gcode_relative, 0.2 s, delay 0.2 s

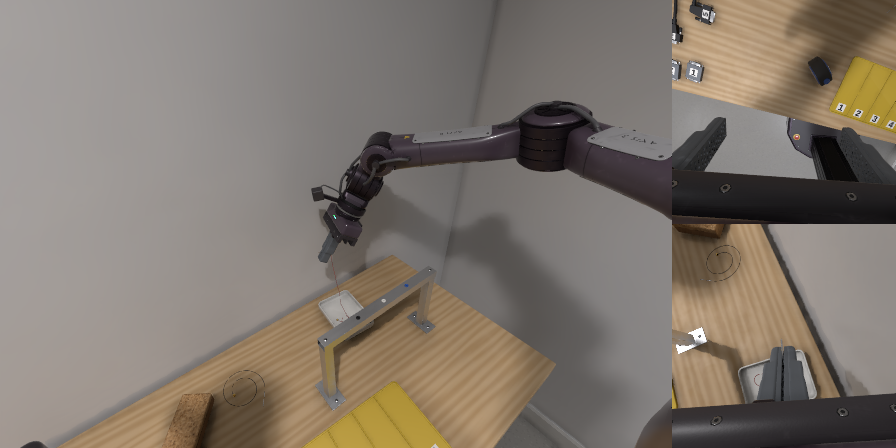R 669 -193 203, 24 45 -86, 88 -48 -1, 0. L 425 320 343, 0 0 -100, 0 -100 0, 110. Base. Camera 245 194 671, 59 -60 -55, -73 -68 -4

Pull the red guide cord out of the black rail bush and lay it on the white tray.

T1 G91 G1 X-23.3 Y8.6 Z-23.8 A-0.6 B0.4 C0.4 S0.0
T2 G91 G1 X-0.3 Y0.1 Z0.1
